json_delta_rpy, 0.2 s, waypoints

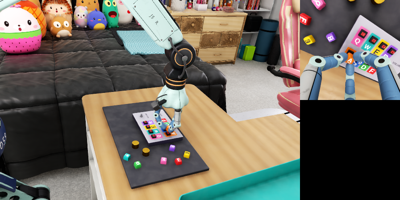R 547 -79 61, -1 1 -100, -1 100 1, 13, tips 0 -13 145, 13 8 145, -13 8 146. Base. Camera 240 -656 517, 33 81 -49, 94 -34 7

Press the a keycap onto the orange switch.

{"arm": {"position": {"x": -0.4, "y": -0.8, "z": -4.0}, "rotation": {"roll": 0.7, "pitch": -0.1, "yaw": 0.0}, "grip": 0.00, "thumb": {"thumb_x": 0.0, "thumb_y": 10.5, "thumb_z": -5.0}, "index": {"index_x": -15.7, "index_y": -6.5, "index_z": -9.0}, "middle": {"middle_x": 15.8, "middle_y": -6.7, "middle_z": -9.0}}}
